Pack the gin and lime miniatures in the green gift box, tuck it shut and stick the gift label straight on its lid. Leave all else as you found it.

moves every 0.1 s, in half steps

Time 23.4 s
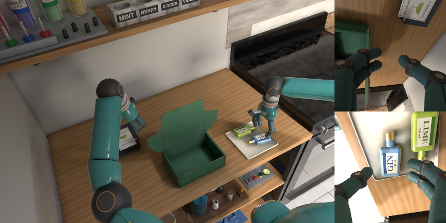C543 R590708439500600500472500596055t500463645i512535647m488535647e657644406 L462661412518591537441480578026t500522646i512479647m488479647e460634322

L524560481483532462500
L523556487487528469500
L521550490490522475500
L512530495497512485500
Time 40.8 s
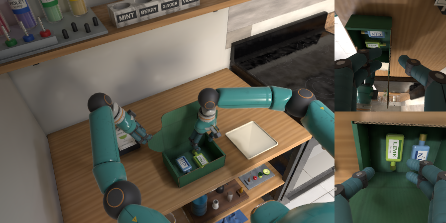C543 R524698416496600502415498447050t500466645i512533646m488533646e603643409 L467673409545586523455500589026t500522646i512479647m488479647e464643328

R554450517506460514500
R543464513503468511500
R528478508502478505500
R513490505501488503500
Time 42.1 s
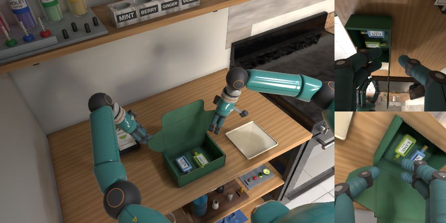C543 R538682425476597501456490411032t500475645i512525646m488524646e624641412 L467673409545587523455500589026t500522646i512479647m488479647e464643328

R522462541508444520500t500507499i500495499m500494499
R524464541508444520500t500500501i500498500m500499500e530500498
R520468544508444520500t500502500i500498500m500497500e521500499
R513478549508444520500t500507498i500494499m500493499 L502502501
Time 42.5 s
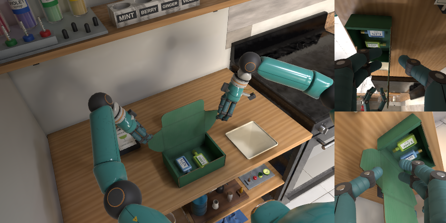C543 R543674434463592493498492400024t500479645i512521646m488520646e631641411 L467673409545586523455499589026t500522646i512479647m488479647e464642328

R505494552507444517500t500499501i500500501m500501501
R498496548507450517500t500497501
R496502543508458515500m500504501
R497504532505468512500
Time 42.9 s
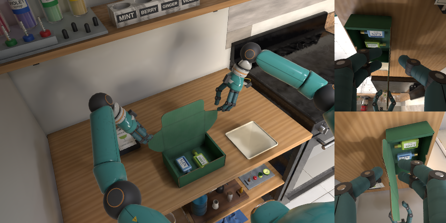C543 R543674444456588481535498406024t500479645i512520647m488520647e625645412 L467673409545587523455500589026t500522646i512479647m488479647e464643328

R498502521503478506500
R499500511503490504500
hold
hold
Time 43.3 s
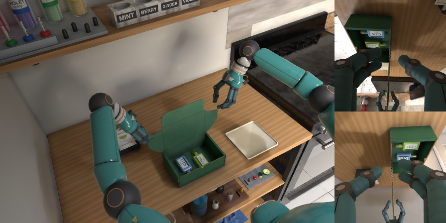C543 R543674447455586478545500411025t500478645i512520647m488521647e622645412 L467673409545587523455500589026t500522646i512479647m488479647e464643328

hold
R496518495t500503500i500496500m500495500 L509516505t500496500i500505500m500505500
R489534490t500504500i500495500 L517532506t500495500
R486538488t500504500i500495500m500494500 L518538509t500495500i500505500m500505500
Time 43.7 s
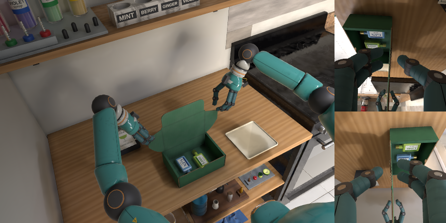C543 R542677446455586478544501410020t500481645i512518647m488518647e623647412 L469677410545587523455500589020t500519646i512482647m488482647e463645328

R485532490t500504500i500495500m500494500 L516532508t500495500i500506500m500506500
R482530491t500504500i500495500m500494500 L516530508t500495500i500505500m500505500
R484530492t500504501i500495500m500494500 L514528507t500495500i500506500m500506500e499508497
R491518495t500504501i500495500m500494500 L509516505t500495500i500506500m500506500e499502497
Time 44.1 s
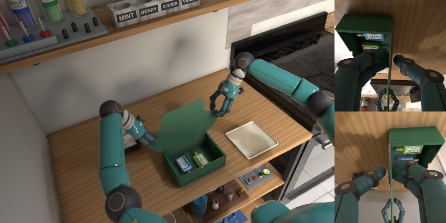C543 R539684444455586478544501410010t500485645i512513647m488512647e622651412 L473683412545587523455500589010t500514646i512487647m488487647e463649328

Rt500505500i500495500m500494500 Lt500495500i500506500m500506500
Rt500506500i500495500m500495500 Lt500495500i500506500m500506500
Rt500506500i500494500 Lt500499499i500501499m500501499
R500500500500502500500t500503498i500498499m500496498 L500502500500498500500t500494497i500504498m500504498
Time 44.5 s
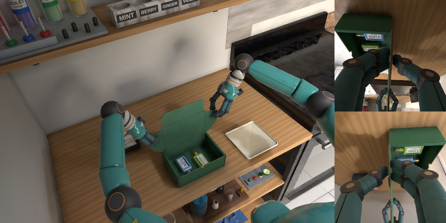C543 R538685444455586478544501410000t500490646i512507647m488507648e622652412 L473684412545587523455500589000t500510646i512492647m488492647e463649328

R500502496501510498500t500508496i500495497m500492496 L501502498499488502500t500489495i500508496m500508496
R500502491499522497500t500512493i500491495m500488494e527494500 L504500493499478502500t500486493i500510495m500510495
R502500488499530497500t500514493 L506498489499470502500m500511495
R500498487499534497500i500491496m500488494 L506498489496466503500i500510496
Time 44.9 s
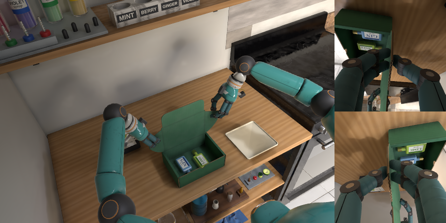C543 R538685443454587483534500406000t500491645i512506646m488506647e627651412 L474684411541587527445500584000t500508645i512494646m488493646e459650322

R500498487499536497500 L507498490497464501500
R500500487501536498500 L507498490499464502500
R501500485499536497500i500493497 L509498491497464501500
R499500484499536497500 L511498492497462501500
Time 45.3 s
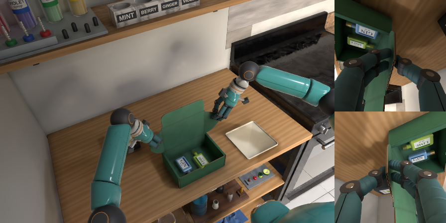C543 R538685440453588497507501400000t500491645i512505646m488506647e633650412 L475684409531588536425499566000t500509645i512495646m488492646e454650316

R498500486499536497500 L511500492496464503500
R497500487499536497500 L510500494496464503500i500507497m500512495
R497500487497536496500 L512498495497462501500e496482491
R498500486497536496500 L514500494496462500500
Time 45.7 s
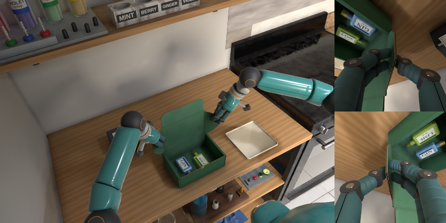C543 R538685437456589511477500403000t500491645i512505646m488506647e634648412 L477684408517589542408500539000t500509645i512495646m488492646e452648312

R497500485498536495500 L514500494495464502500
R497500485498536495500e487482500 L516500495495464502500
R494500486497536496500e482482500 L515500497495462502500
R493502487496538495500 L515500497496462500500
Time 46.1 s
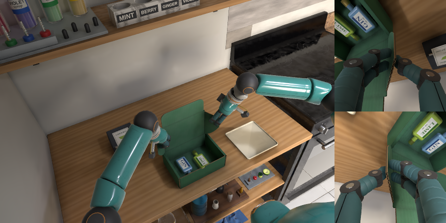C543 R537685434463590521451500413000t500491645i512505646m488506646e632644412 L480684407505591542401500512000t500509645i512495646m488493646e453645314

R491502486496538495500 L516500499496464500500
R489502486497536496500 L516500499496464500500
R489502487497536496500 L517500502494464499500
R489502487496536495500 L519500503494464499500
